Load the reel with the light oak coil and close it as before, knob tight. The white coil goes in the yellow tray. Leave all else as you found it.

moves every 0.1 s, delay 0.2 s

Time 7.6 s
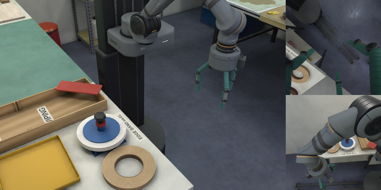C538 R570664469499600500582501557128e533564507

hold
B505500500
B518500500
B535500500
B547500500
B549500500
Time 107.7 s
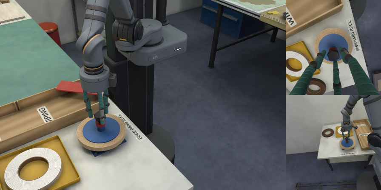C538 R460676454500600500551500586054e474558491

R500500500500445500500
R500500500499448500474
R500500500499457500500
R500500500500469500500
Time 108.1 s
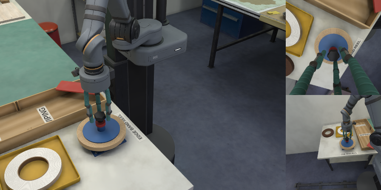C538 R460676454500600500482500598054e472558492

R500500500500481500500
hold
R500500500500508500500
R500500500500522500500
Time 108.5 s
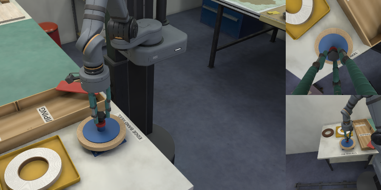C538 R460676454500600500437500577042e471559493

R500500500500536500500
R500500500500547500500
R500500500500552500500e501500499
R500500500500553500500
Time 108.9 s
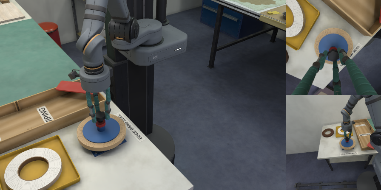C538 R460676454500600500471500596042e472558492

R500500500500553499500
R500500500500553499500
R500500500500553499500
R500500500500552499500
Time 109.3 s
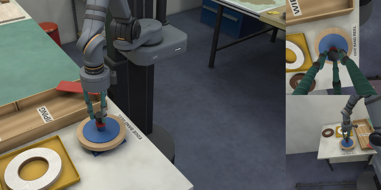C538 R460676454500600500547500588042e473558492

R499500500500553499500
R499500500500553499500
R499500500500553499500
R499500500500552499500
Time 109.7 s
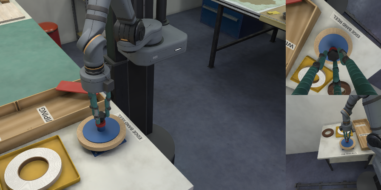C538 R460676454499600500596501529042e475558490

R499500500499553499500
R499500500499553499500
R499500500499553499500
R499500500499552499500
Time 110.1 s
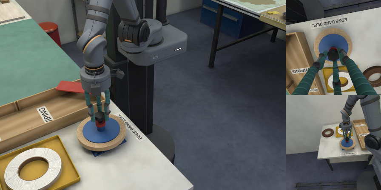C538 R460676454499600501588501453042e477558489

R499500500499553499500
R499500500499553499500
R499500500499553499500
R499500500499553499500
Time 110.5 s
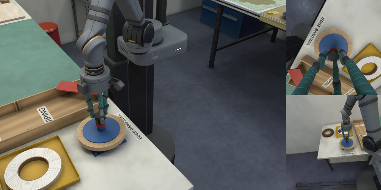C538 R460676454500600501530501405042e480558488

R499500500499552500500
R499500500499553500500
R499500500499553500500
R499500500499553500500
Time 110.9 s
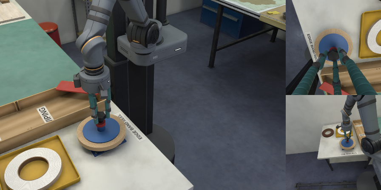C538 R460676454500600501454501411042e482559487

R499500500499552500500
R499500500499553500500
R499500500499553500500
R499500500499551500500
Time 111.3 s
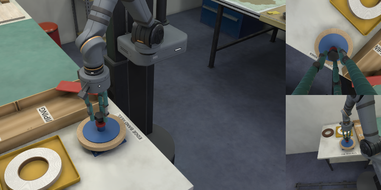C538 R460676454501600501405501470042e484560487

R499500500499542500500
R499500500499530500500e500499501
R499500500499516500500
hold
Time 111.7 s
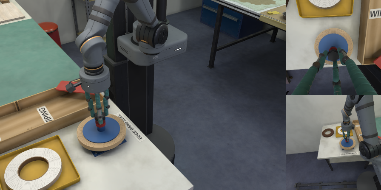C538 R460676454501600500407500536042e486561487

hold
R499500500499498500512
R499500500499495501500
R499500500499485501500
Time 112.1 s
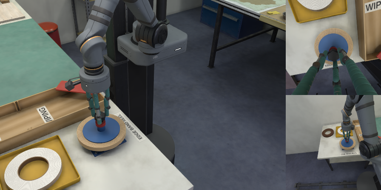C538 R460676454501600500410500544042e486560487

R499500500500474500500
R499500500500460500500
R499500500499449501500
R500500499499444501500
